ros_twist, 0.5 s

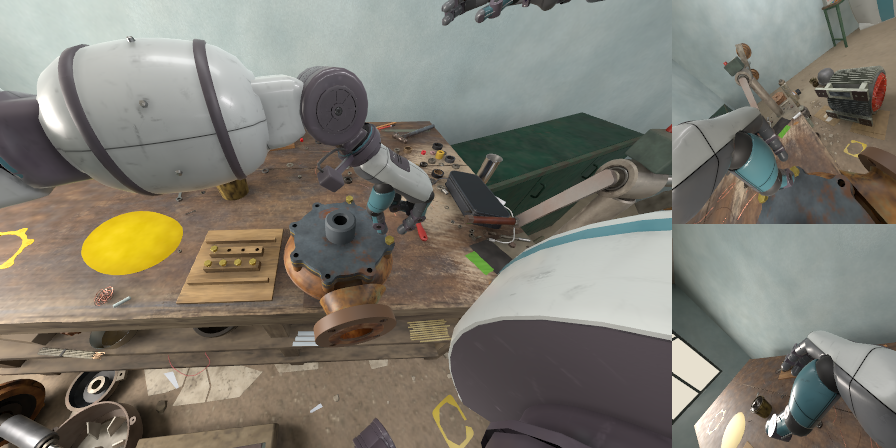R 546 -679 507, 31 87 -38, 94 -34 -2, 84, tips 21 6 153, 30 110 155, 6 110 155. L 360 -315 231, 2 -5 -100, 59 80 -3, 7, tips 22 -40 154, 24 -78 155, 9 -56 79. Base. Head -38 48. Camera 201 -49 558, 53 -42 -74, -62 -78 0

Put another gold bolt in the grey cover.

right_twist: {linear: {x: 0.000, y: 0.000, z: 0.000}, angular: {x: 0.00, y: 0.00, z: 0.00}}
right_gripper: {position: 0.084}
right_thumb: {thumb_x: 0.000, thumb_y: 0.000, thumb_z: 0.000}
right_index: {index_x: 0.000, index_y: 0.000, index_z: 0.000}
right_middle: {middle_x: 0.000, middle_y: 0.000, middle_z: 0.000}
left_twist: {linear: {x: 0.127, y: 0.125, z: 0.061}, angular: {x: 0.02, y: 0.02, z: 0.00}}
left_gripper: {position: 0.012}
left_thumb: {thumb_x: -0.002, thumb_y: 0.003, thumb_z: 0.000}
left_index: {index_x: -0.001, index_y: -0.002, index_z: 0.000}
left_middle: {middle_x: 0.000, middle_y: 0.004, middle_z: 0.018}
cmd_vel: {linear: {x: 0.000, y: 0.000}, angular: {z: 0.000}}
head: {pan: 0.00, tilt: 0.00}
